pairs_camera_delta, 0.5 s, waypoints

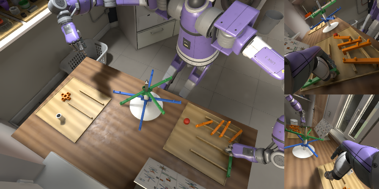R -296 -232 843, 27 53 81, 24 77 -58, 29, tips 15 16 124, 15 77 126, 7 43 74, -10 40 66. L 461 290 835, 2 43 90, 94 30 -16, 7, tips 15 -34 124, 25 -56 125, 6 -57 125, -10 -41 59. Base. Camera 918, -1 -51 -86

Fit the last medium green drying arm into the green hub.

R: position x=+0 y=+0 z=+0 rotation rx=+0.1 ry=+0.1 rz=-0.1 grip=-1 thumb thumb_x=+0 thumb_y=+0 thumb_z=+0 index index_x=+0 index_y=+0 index_z=+0 ring ring_x=+0 ring_y=+0 ring_z=-1 | L: position x=-9 y=-10 z=-23 grip=-7 thumb thumb_x=+4 thumb_y=-25 thumb_z=-10 index index_x=-4 index_y=+13 index_z=-5 middle middle_x=-1 middle_y=+12 middle_z=-6 ring ring_x=+0 ring_y=-1 ring_z=-3 | base forward=+0 left=+0 turn_left=+0.0
